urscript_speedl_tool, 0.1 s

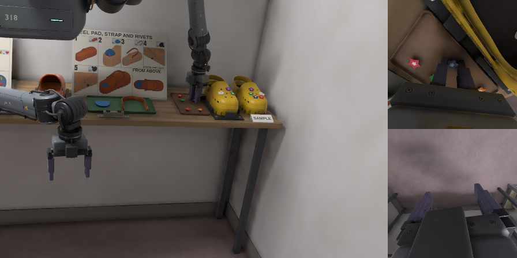R -288 673 1088, 0 100 0, -92 0 -38, 94. L 90 635 1802, 0 100 0, 77 0 -64, 24. Base. Camera 657, 5 40 91, 99 -14 0

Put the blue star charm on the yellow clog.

speedl(in_tool([0.000, 0.000, 0.000, 0.00, 0.00, 0.00]), a=5) # right
rq_move(0) # right
speedl(in_tool([0.001, 0.007, -0.061, 0.00, 0.00, 0.00]), a=5) # left
rq_move(190) # left
set_base([0.000, 0.000, 0.00])
